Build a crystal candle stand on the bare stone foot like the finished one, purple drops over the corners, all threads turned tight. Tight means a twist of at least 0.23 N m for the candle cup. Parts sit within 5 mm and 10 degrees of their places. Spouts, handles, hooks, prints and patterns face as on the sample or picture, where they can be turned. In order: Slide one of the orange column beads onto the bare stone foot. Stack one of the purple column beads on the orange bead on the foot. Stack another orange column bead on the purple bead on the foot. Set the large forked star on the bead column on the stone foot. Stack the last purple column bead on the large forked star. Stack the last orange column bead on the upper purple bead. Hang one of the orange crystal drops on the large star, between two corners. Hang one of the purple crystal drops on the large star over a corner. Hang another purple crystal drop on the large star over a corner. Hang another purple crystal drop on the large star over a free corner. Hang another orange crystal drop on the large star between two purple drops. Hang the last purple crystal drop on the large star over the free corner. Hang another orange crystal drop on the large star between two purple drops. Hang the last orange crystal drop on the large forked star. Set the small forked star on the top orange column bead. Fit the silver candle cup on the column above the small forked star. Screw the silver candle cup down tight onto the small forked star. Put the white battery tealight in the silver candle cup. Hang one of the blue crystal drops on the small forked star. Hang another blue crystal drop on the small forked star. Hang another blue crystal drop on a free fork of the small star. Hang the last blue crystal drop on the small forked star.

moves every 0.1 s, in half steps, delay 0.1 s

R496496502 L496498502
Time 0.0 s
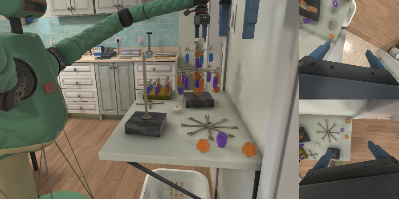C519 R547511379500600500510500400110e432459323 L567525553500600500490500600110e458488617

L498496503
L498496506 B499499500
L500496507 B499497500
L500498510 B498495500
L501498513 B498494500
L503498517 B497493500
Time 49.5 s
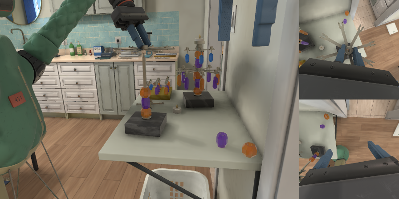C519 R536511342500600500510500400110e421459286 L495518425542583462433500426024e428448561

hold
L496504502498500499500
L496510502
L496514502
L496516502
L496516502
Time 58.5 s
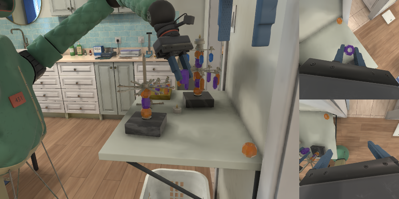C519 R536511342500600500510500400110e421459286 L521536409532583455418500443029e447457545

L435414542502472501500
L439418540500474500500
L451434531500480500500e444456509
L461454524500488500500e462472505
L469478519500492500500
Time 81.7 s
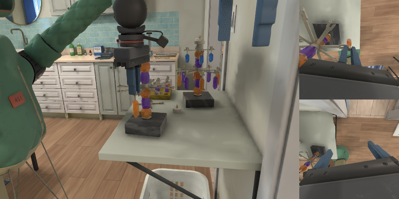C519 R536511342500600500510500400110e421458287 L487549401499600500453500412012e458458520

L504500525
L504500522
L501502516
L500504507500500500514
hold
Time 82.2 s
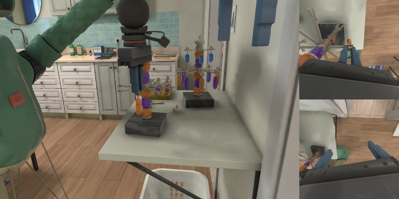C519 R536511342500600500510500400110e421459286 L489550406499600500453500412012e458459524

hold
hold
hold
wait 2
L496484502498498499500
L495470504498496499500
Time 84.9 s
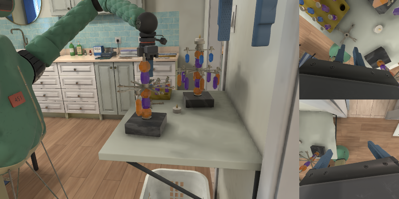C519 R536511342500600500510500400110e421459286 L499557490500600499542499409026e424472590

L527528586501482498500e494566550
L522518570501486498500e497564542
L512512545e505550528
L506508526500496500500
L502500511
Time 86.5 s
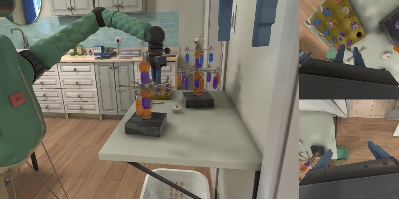C519 R536511342500600500510500400110e421459286 L505569508500600501553501415026e423487601

L497498500
L497498500500500500484
hold
hold
hold
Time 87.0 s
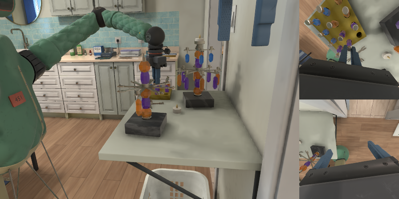C519 R536511342500600500510500400110e421459286 L505570508500600501553501415012e423487600

hold
L497498500498500499497
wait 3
L499486502
L499470502
L497448500e497480490
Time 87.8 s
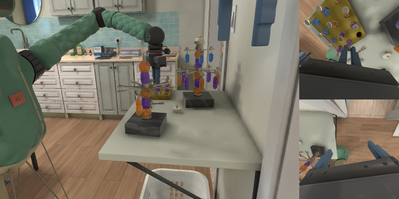C519 R536511342500600500510500400110e421459286 L505569508500600500553500415012e423487601

L497438498
L504444481500502500500
L512464459
L523480430
L531484409500502500500
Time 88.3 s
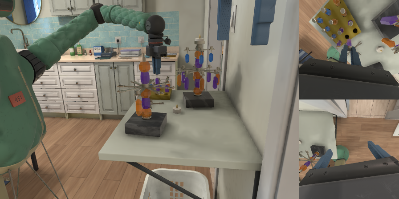C519 R535511342500600500510500400110e421459286 L507557503500600500552500415012e426481595

L533482396e579470414
L531484394500502500500e577472410
L534480391e575476406
L534482394500502500500e574488408
L534482394498504499500e571490404
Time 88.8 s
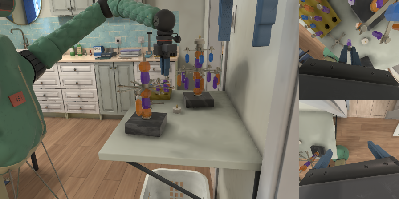C519 R536511342500600500510500400110e421459286 L516553476500600500551501414012e443473573

L534482394
L534482394498502499500
L532482393500502500500
L530482393500504500500
L525484393e553502395
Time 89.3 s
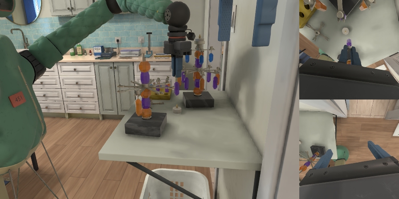C519 R536511342500600500510500400110e421459286 L524550451499600500549501413012e454471554

L515486393500502497500
L500486390500502497500
L478492393498504499500
L458496396
L439500410498502499500
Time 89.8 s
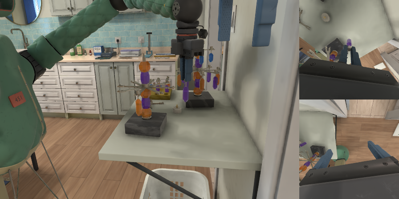C519 R536511342500600500510500400110e421458286 L527547422500600501547501412012e463469530

L424502421e505490437
L425504439500502500500e502490452
L439504459500502500500e504496464
L461502479
L480500490
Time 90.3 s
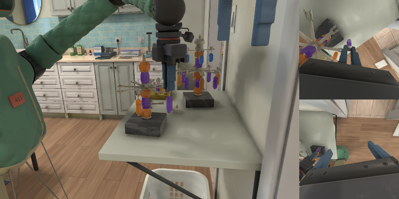C519 R535511342500600500510500400110e421458287 L510548403500600501545501411012e463464517

L491498496
hold
L494498501
hold
hold
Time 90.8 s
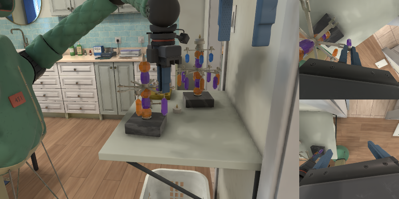C519 R536511342500600500510500400110e421458287 L508549402500600500545500411012e463464517

hold
hold
hold
L498496503
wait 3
L494498508
L490498515
L486496522
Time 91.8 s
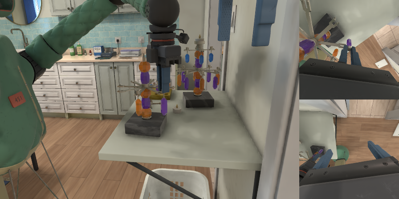C519 R536511342500600500510500400110e421458287 L508549403500600500545500411012e463464518

L485496524
L485500524
L487502518
L492502511
L497504505500500500514
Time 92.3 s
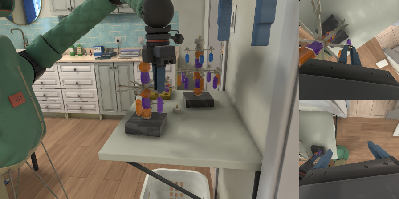C519 R536511342500600500510500400110e421458287 L505549407500600500545500411012e461463522

L498502503
hold
hold
hold
hold
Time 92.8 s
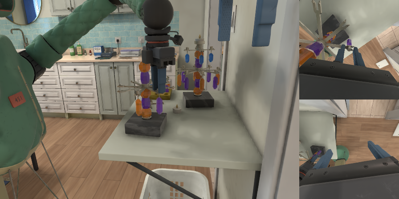C519 R536511342500600500510500400110e421458287 L505550408500600500545500411026e461464523

hold
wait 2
L496496502
L496484502
L499470504
L506454516
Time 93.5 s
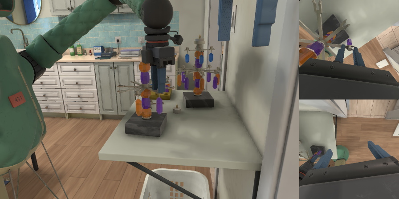C519 R536511342500600500510500400110e421458287 L504549408500600500545500411026e461463523

L513448537
L521460567
L526480595
L516500612e485518583
L501512616e477518587
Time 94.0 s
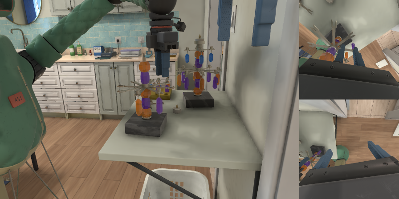C519 R536511342500600500510500400110e421458287 L509540420500600500545500411026e457462534

L489518618e474520592
L485522617e471526592
L483522616e469528591
L485524617e466532592
L486522616e464534588
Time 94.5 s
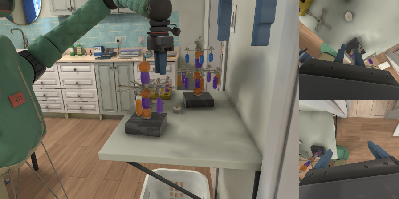C519 R536511342500600500510500400110e421459286 L507546452500600500545500411026e445468564

L485524617e461536585
L485524620500500500500e455540586
L485522617e453540582
L481524616e450542580
L479526615e448544576
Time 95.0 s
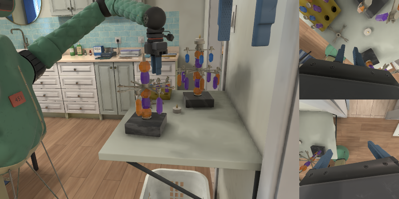C519 R536511342500600500510500400110e421459286 L504553482500600500545499411026e431476587

L469534608e445546574
L463536599e444548568
L459534581e450542556
L464528560
L476518537
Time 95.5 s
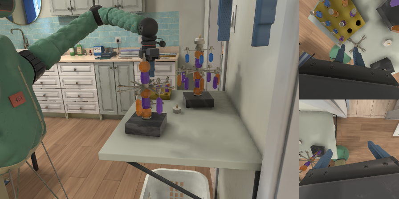C519 R536511342500600500510500400110e421459286 L497561505500600500545499411026e418485603

L486508517
L494502505
L496500502
hold
hold
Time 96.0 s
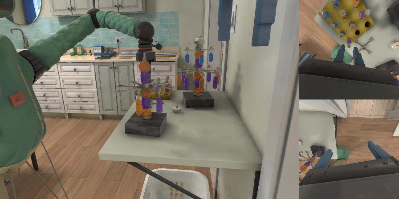C519 R536511342500600500510500400110e421459286 L494564510500600500545500411026e414489607

hold
hold
hold
L498498499
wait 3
L498506499
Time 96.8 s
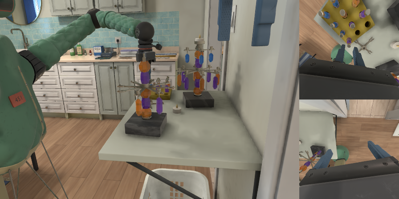C519 R536511342500600500510500400110e421459286 L494564510500600500545500411026e414489607

L498514499
L498522499
L497522500
L497518500
L497508500
